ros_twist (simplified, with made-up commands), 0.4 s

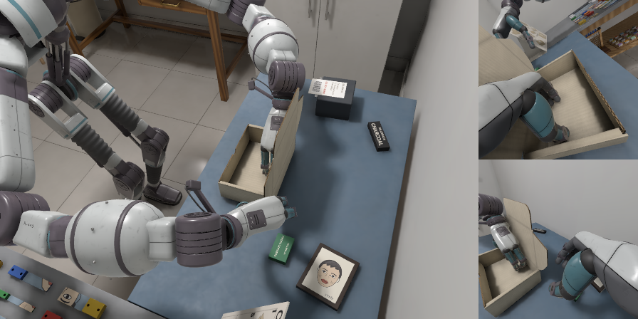R 790 -309 135, -20 47 -86, 84 53 9, 47, tips 21 24 153, 30 91 154, 6 92 155. L 727 -73 23, 0 0 -100, -19 98 0, 65, tips 22 -15 153, 30 -101 155, 6 -101 154. Base. Camera 973 -712 881, -31 55 -78, 91 40 -8

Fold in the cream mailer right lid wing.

right_twist: {linear: {x: 0.091, y: 0.030, z: 0.000}, angular: {x: 0.27, y: 0.35, z: -0.55}}
right_gripper: {position: 0.048}
right_thumb: {thumb_x: 0.000, thumb_y: 0.000, thumb_z: 0.000}
right_index: {index_x: 0.000, index_y: 0.000, index_z: 0.000}
right_middle: {middle_x: 0.000, middle_y: 0.000, middle_z: 0.000}
left_twist: {linear: {x: 0.000, y: 0.000, z: 0.000}, angular: {x: 0.00, y: 0.00, z: 0.00}}
left_gripper: {position: 0.050}
left_thumb: {thumb_x: 0.000, thumb_y: 0.000, thumb_z: 0.000}
left_index: {index_x: 0.000, index_y: 0.000, index_z: 0.000}
left_middle: {middle_x: 0.000, middle_y: 0.000, middle_z: 0.000}
cmd_vel: {linear: {x: 0.000, y: 0.000}, angular: {z: 0.000}}
